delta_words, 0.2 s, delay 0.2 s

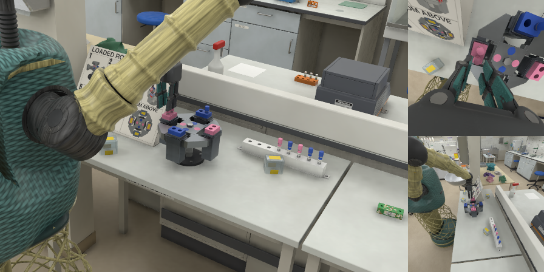R -79 682 1528, 0 100 0, 86 0 -50, 25. Base. Camera 881, 3 46 89, 100 -7 0

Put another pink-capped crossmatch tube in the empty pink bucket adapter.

R right 72 up 14 cw 9 open 5 B500500500
